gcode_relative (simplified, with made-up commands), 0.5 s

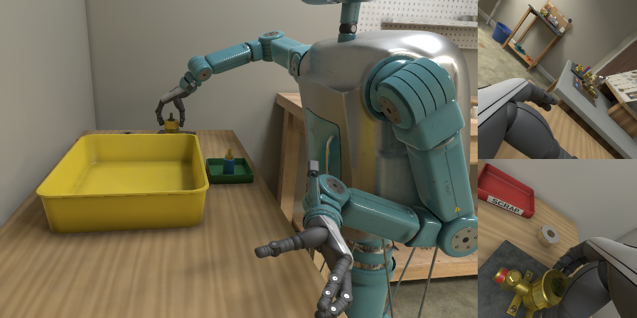R 513 -525 71, -1 0 -100, 90 -43 -1, 61, tips 15 9 125, 21 84 126, 4 84 125. L 362 399 78, 88 46 -13, 47 -87 17, 96, tips 15 12 123, 21 -106 124, 4 -106 125. Base. Camera 522 797 390, -19 -93 -33, -98 18 4

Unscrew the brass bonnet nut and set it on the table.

T1 G91 G1 X1.2 Y-2.6 Z0.1 A-0.2 B-0.1 C-48.5 S60.3
